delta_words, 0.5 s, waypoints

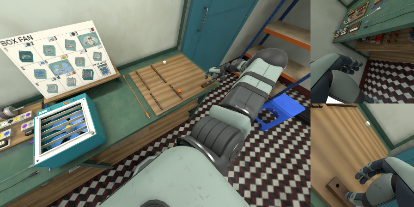R 390 555 567, -1 100 0, -55 -1 83, 25, tips 13 20 105, 20 58 105, 6 58 105, -8 34 55. L -526 470 -350, 0 100 0, 100 0 -4, 81, tips 13 10 103, 18 -89 104, 3 -89 105, -11 -90 102. Base. Head -37 57. Camera 639, 0 84 54, 100 0 0

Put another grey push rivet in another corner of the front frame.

R right 15 down 21 away 9 cw 3t500500500i500500500m500500500r500500500 L right 0 B500500500
